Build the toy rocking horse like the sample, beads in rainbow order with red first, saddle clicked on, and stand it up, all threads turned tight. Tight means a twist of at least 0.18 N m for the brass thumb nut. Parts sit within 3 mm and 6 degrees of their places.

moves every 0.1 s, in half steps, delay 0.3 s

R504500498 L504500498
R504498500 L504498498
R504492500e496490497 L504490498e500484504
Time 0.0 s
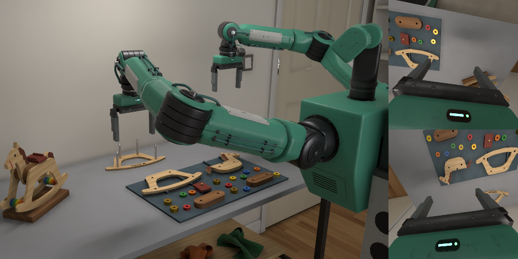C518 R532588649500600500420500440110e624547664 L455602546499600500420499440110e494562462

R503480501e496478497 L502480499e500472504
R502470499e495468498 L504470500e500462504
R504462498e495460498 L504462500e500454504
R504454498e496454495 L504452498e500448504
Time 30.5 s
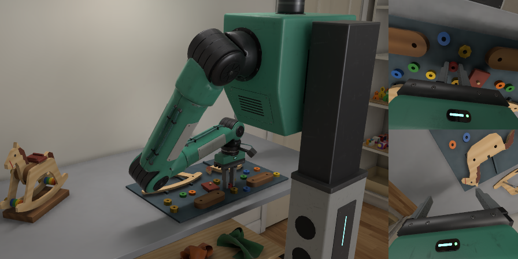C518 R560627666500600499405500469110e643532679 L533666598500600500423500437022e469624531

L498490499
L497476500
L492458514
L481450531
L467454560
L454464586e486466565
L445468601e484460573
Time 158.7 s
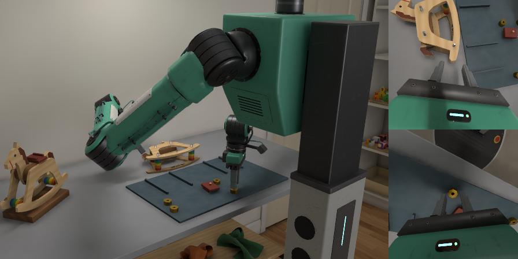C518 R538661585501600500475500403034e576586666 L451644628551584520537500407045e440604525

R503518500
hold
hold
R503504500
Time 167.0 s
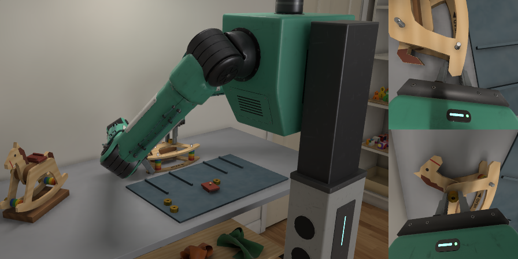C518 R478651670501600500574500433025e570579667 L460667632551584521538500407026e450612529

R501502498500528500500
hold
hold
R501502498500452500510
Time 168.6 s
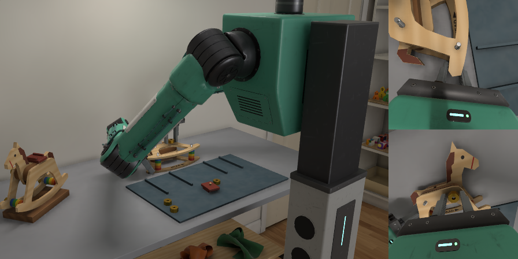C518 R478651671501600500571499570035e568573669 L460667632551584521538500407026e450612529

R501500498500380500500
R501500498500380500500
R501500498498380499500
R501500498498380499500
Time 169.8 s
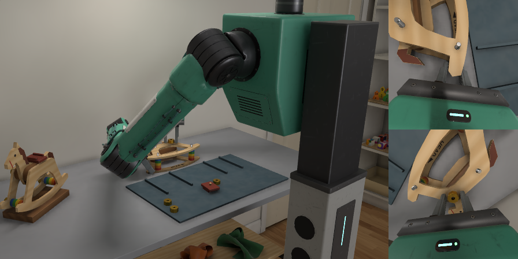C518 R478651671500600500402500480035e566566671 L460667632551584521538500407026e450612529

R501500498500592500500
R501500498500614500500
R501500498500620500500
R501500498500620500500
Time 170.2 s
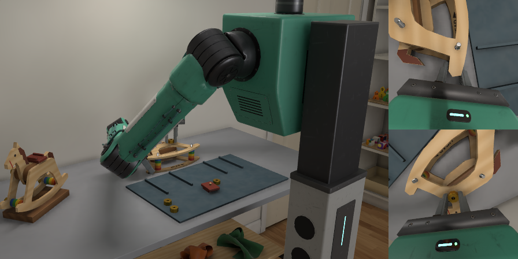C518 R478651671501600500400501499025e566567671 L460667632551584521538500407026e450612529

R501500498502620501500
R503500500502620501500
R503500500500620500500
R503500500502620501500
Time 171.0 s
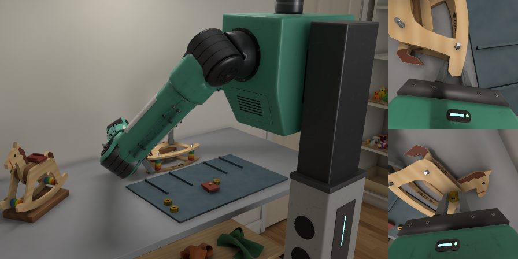C518 R478651671501600500504500600025e567571670 L460667632551584521538500407026e449612529

R501500498502620501500
R501500498502620501500
R501500498502620501500
R501500498502620501500
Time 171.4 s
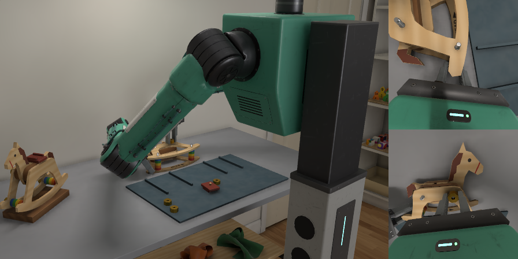C518 R478651670501600500585500553025e569574669 L460667632551584521538500407026e450612529

R501500498500620500500
R501500498500620500500
R501500498502620501500
R503500500500620500500e496508495
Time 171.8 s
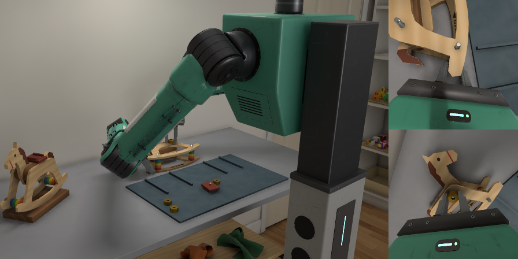C518 R478651670501600500596499471025e569578668 L460667632551584521538500407026e450612529

R501500498500612500500
R501500498500572500500
R501500498500528500500
hold
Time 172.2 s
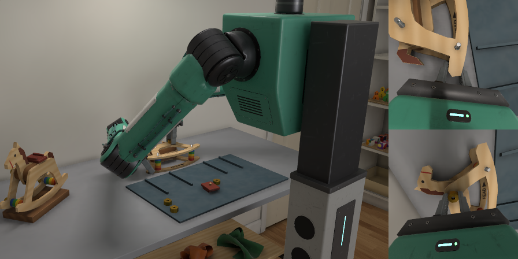C518 R478651671500600500542500409025e570581666 L460667632551584521538500407026e450612529

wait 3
R503498500
hold
hold
R501498498501454498510
R501498498501406498500
R501498498500382500500
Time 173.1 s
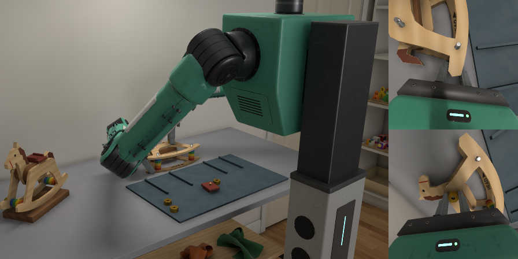C518 R478651671500600500530500405025e570581666 L460667632551584521538500407026e450612529

R503500500500380500500
R503500500500380500500
R501500498500378500500
R501500498500380500500
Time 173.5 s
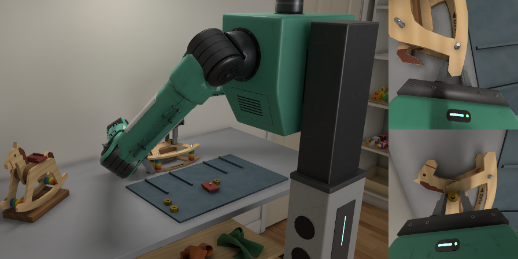C518 R478650670501600500587499450035e569578668 L460667632551584521538500407026e450612529

R501500498500380500500
R503502500500380500500
R503500500500380500500
R501500498500380500500
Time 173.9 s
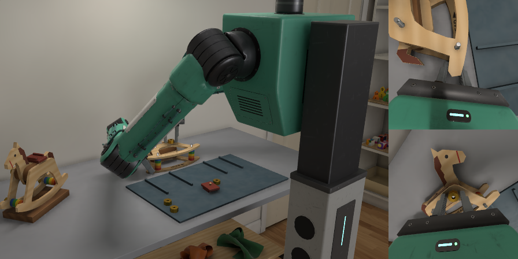C518 R478650670501600500594499534035e569574669 L460667632551584521538500407026e450612529

R501500498500380500500
R501500498500380500500
R503502500500380500500
R503502500500380500500
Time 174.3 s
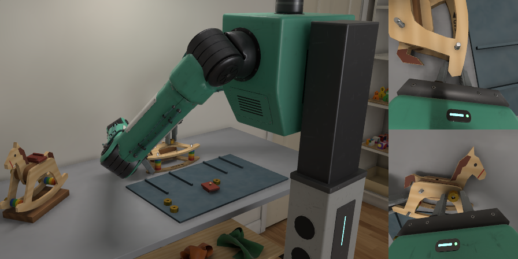C518 R478650670500600500535500594035e568571670 L460667632551584521538500407026e450612529

R501500498500380500500
R501500498500380500500
R501500498501380498500
R503502500501380498500
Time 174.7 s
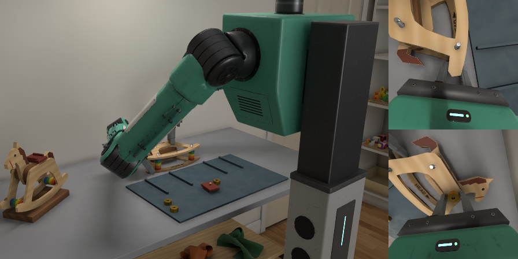C518 R478651670500600500452500588035e567569670 L460667632551584521538500407026e450612529

R501500498498380499500
R501500498498380499500
R501500498500388500500
R501500498500428500500
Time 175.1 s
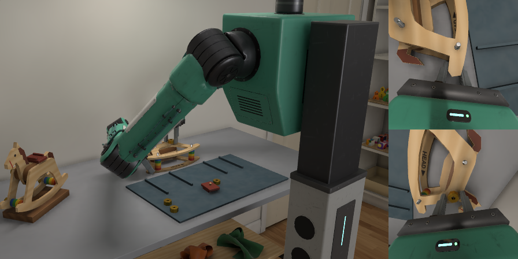C518 R478651670501600500402501520035e566567671 L460667632551584521538500407026e450612529

R503500500500480500481
R503502500500544500500
R503502500500592500500
R503502500500616500500
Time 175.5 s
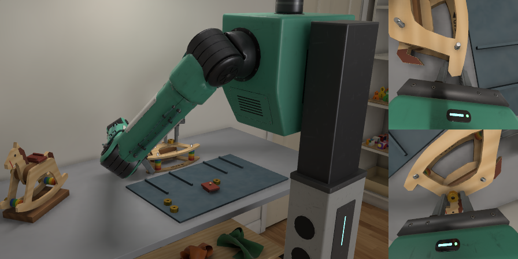C518 R478650670501600500405501468034e566565671 L460667632551584521538500407026e450612529

R503502500500620500500
R503502500502620501500
R503502500502620501500
R503502500500620500500
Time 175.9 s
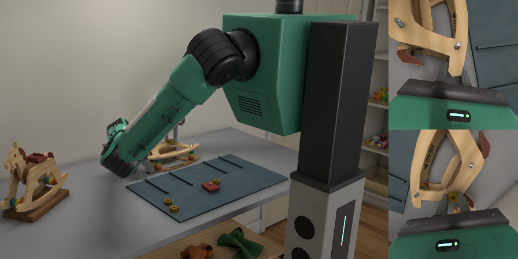C518 R478650670501600500409501541025e566567671 L460667632551584521538500407026e450612529

R501502498502620501500
R501502498502620501500
R501502498502620501500
R501502498502620501500
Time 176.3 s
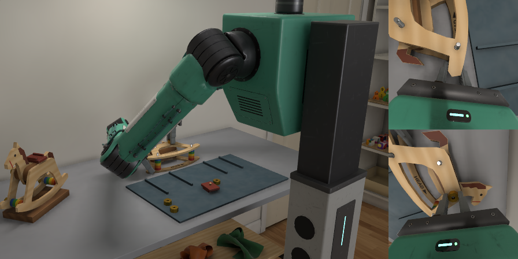C518 R478650671501600500472500596025e567569670 L460667632551584521538500407026e450612529

R501500498502620501500
R501500498502620501500
R501500498502620501500
R501500498502620501500
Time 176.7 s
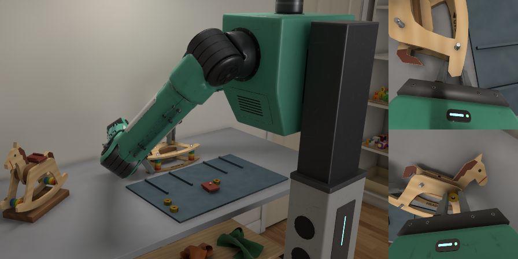C518 R478650671501600500555500584025e568572669 L460667632551584521538500407026e450612529

R501500498502620501500
R501500498502620501500
R501500498500620500500
R501500498500620500500
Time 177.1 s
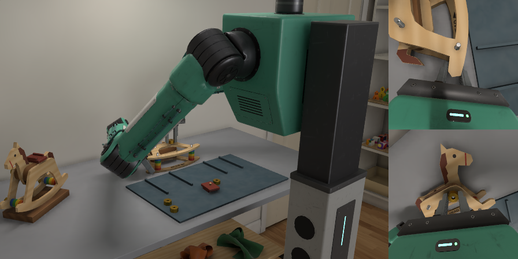C518 R478650671501600500599499513025e569575669 L460667632551584521538500407026e450612529

R501500498500620500500
R501500498502620501500
R501500498502614501500
R501500498502572501500
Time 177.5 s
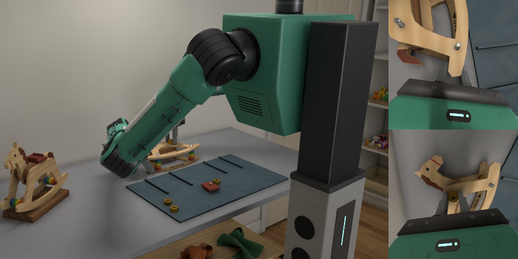C518 R478651671501600500575499434025e569579667 L460667632551584521538500407026e450612529

R501500498500528500500
hold
hold
R501500498500452500510
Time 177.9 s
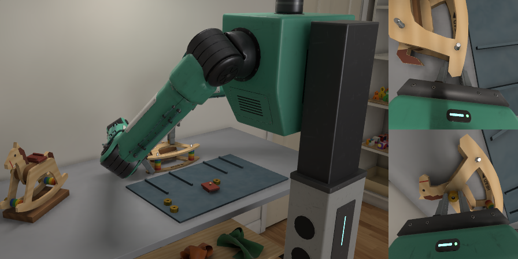C518 R478651670501600500530500405025e570582666 L460667632551584521538500407026e450612529

R501500498500402500500
R503500500500378500500
R503502500500378500500
R503500500500378500500
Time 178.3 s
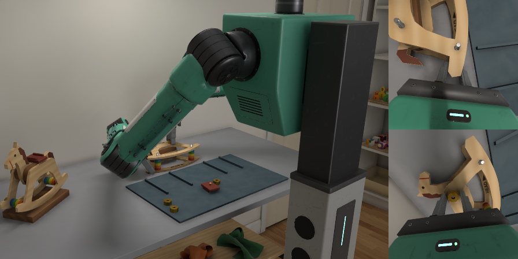C518 R478650670501600500559499419035e569580667 L460667632551584521538500407026e450612529

R503500500500378500500
R501500498500378500500
R501500498500378500500
R501502498500378500500
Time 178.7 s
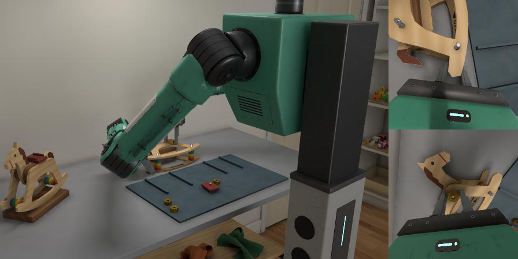C518 R478650670501600500599499483035e569577668 L460667632551584521538500407026e450612529

R503500500500378500500
R503500500500378500500
R501500498500378500500
R501502498500376500500
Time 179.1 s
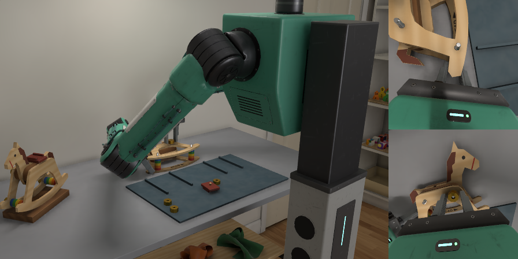C518 R478651670501600500568499573035e568573669 L460667632551584521538500407026e450612529

R501500498500378500500
R503500500500378500500
R503500500500378500500
R501502498498378499500
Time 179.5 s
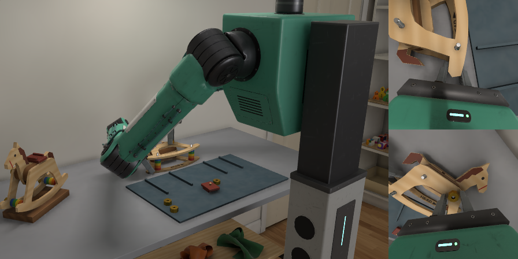C518 R478650670501600500487500599035e568570670 L460667632551584521538500407026e450612529

R501500498500386500500
R501500498500426500500
R503500500500478500481
R501502498500544500500
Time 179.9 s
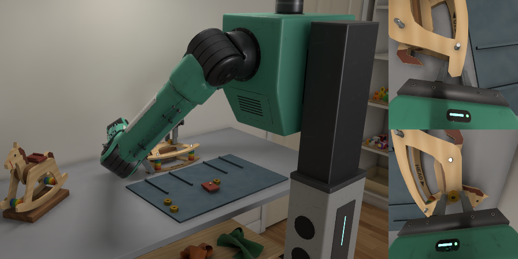C518 R478650670500600500417500555035e567568671 L460667632551584521538500407026e450612529

R501502498500594500500
R501502498500618500500
R501502498500622500500
R501502498500622500500
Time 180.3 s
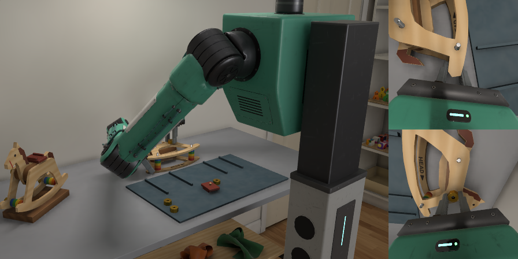C518 R478650670501600500429500571025e567568670 L460667632551584521538500407026e450612529

R501502498500624500500
R501502498502622501500
R501500498502622501500
R501500498502622501500
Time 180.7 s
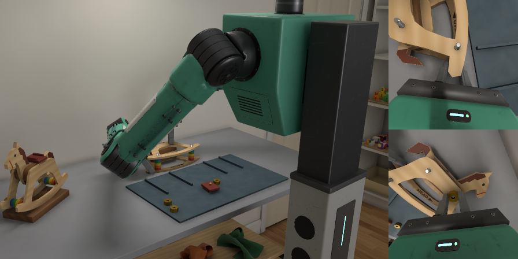C518 R478650670501600500509500600025e568571670 L460667632551584521538500407026e450612529

R501500498502624501500
R501500498502624501500
R501500498500622500500
R501500498500622500500e496508495
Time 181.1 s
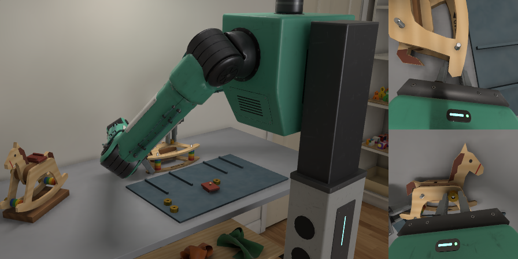C518 R478650670501600500576499565025e568573669 L460667632551584521538500407026e450612529

R501500498502622501500
R503500500502622501500
R503500500502622501500
R501500498502624501500
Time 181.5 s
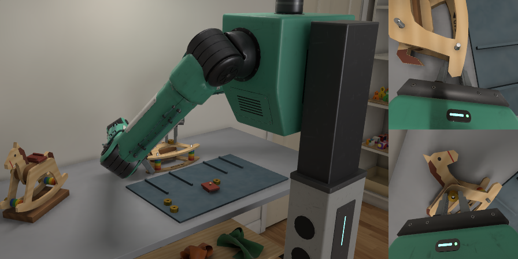C518 R478651670501600500599499483025e569576668 L460667632551584521538500407026e450612529

R501500498502614501500
R501500498502574501500
hold
hold
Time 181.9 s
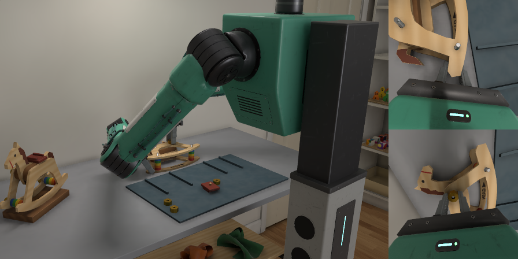C518 R478651670501600500542500409025e570580666 L460667632551584521538500407026e449612529

R501500498502500501500
R501500498502492501510
R501500498500452500500
R501500498500406500500
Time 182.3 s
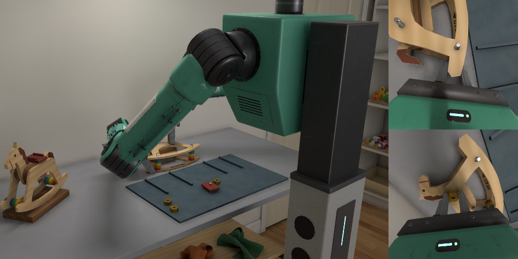C518 R478651670501600500530500405025e570581666 L460667632551584521538500407026e449612529

R502500501500382500500
R502500501500378500500
R503500500500378500500
R501502498499378502500
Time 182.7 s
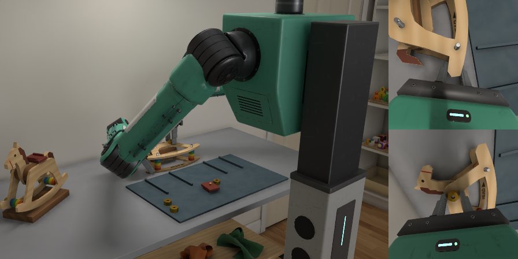C518 R478650670501600500576499435035e569578667 L460667632551584521538500407026e450612529

R501500498499378502500
R503500500500378500500
R503500500500378500500
R501500498500378500500
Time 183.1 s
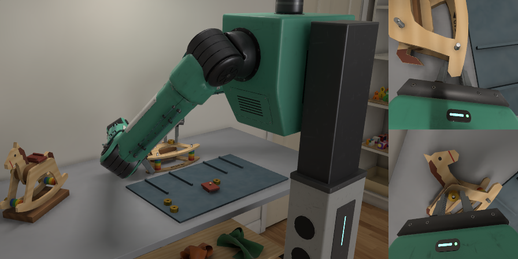C518 R478650670501600500599499516035e569575669 L460667632551584521538500407026e450612529

R501502498500378500500
R501502498500376500500
R501500498500378500500
R501500498500378500500
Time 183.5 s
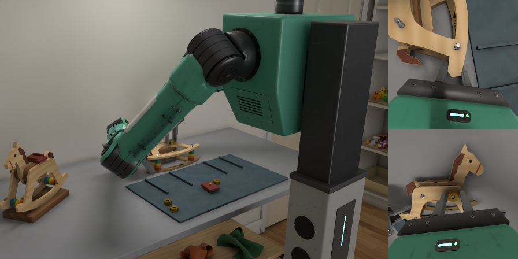C518 R478651670501600500551499586035e568572670 L460667632551584521538500407026e450612529

R503500500500378500500
R503500500500378500500
R501500498500378500500
R501500498500386500500
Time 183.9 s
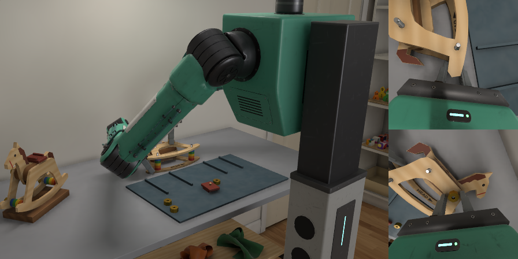C518 R478651670501600500466500594035e567569670 L460667632551584521538500407026e450612529

R501502498500426500500
R503500500500478500481
R503500500500544500500
R503500500500594500500
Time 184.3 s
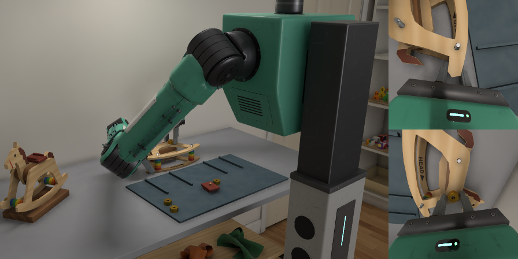C518 R478650670500600500411500546035e567567671 L460667632551584521538500407026e450612529

R501500498500618500500
R501500498500622500500
R501500498500622500500
R501500498500622500500
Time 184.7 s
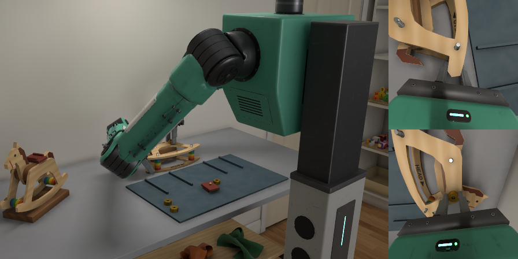C518 R478651670501600500446500584025e567569670 L460667632551584521538500407026e449612529

R501500498502624501500
R501500498502622501500
R501500498502622501500
R501500498502624501500
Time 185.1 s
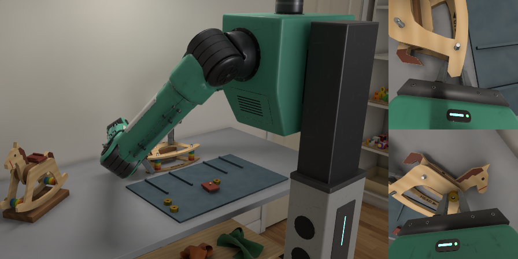C518 R478651670501600500531500595025e568571670 L460667632551584521538500407026e450612529

R501500498502624501500
R501500498502622501500
R501500498502622501500
R501500498502622501500
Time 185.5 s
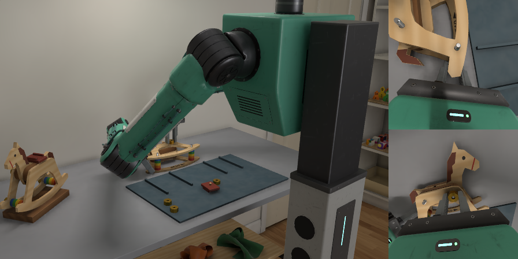C518 R478651670501600500593499537025e568574669 L460667632551584521538500407026e449612529

R501500498502622501500e498506496
R501500498502622501500
R501500498502624501500
R503500500502614501500
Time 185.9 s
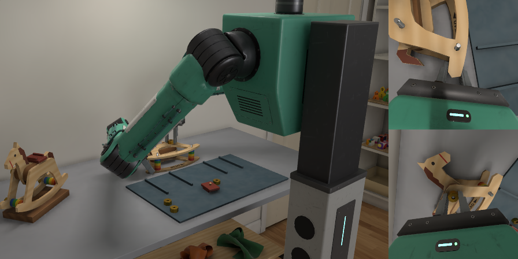C518 R478651670501600500588499452025e569577668 L460667632551584521538500407026e449612529

R503498500502574501500
hold
hold
hold
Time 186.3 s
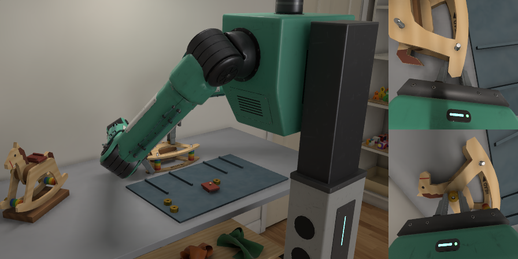C518 R478651670501600500532500405025e570580667 L460667632551584521538500407026e449612529

R500498500502500501500
R500498500502492501510
R501498498502452501500
R501500498500408500500
R503502500500382500500
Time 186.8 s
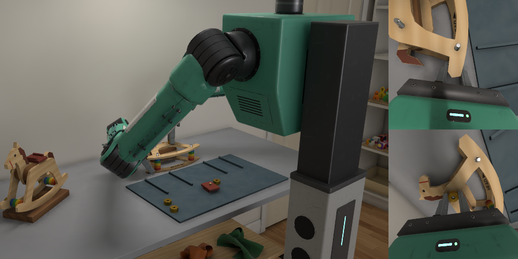C518 R478651670501600500532500405029e569580666 L460667632551584521538500407026e449612529

R503502500500378500500
R503502500500378500500
R501500498500378500500
R501500498500378500500
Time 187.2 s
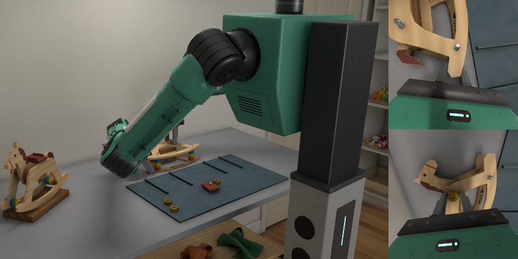C518 R478650670501600500582499443035e569578667 L460667632551584521538500407026e450612529

R502502497500378500500
R503500500500378500500
R503500500500376500500
R501500498500378500500
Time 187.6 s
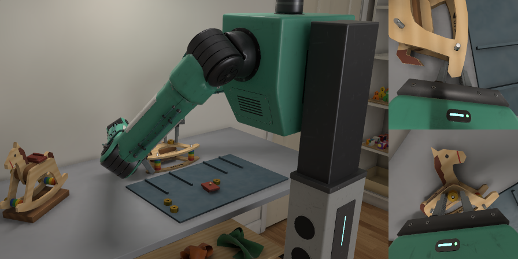C518 R478651670501600500596499526035e569574669 L460667632551584521538500407026e450612529

R501500498500378500500
R501500498500378500500
R503500500500378500500
R501500498500378500500
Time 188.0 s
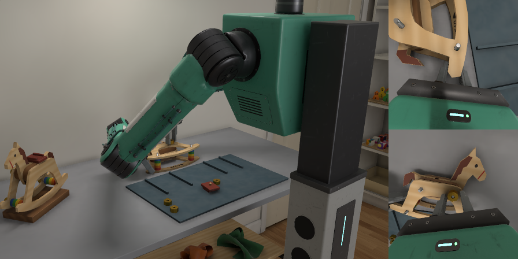C518 R478650670500600500541500591035e568571670 L460667632551584521538500407026e450612529

R501500498500378500500
R500500500501378498500
R503502500501384498500
R501502498498426499500
